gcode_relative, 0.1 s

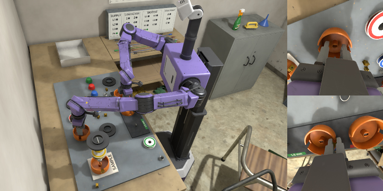R 397 14 76, 0 0 -100, 20 -98 0, 11. L 677 194 53, 0 0 -100, -30 -96 0, 34. Base. Camera 594 1008 1078, -22 -70 -68, -97 22 9

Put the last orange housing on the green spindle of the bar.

T1 G91 G1 X-0.2 Y-0.1 Z-2.2 A0.0 B0.0 C0.0 S0.0
T2 G91 G1 X0.0 Y0.0 Z-2.1 A0.0 B0.0 C0.0 S34.4
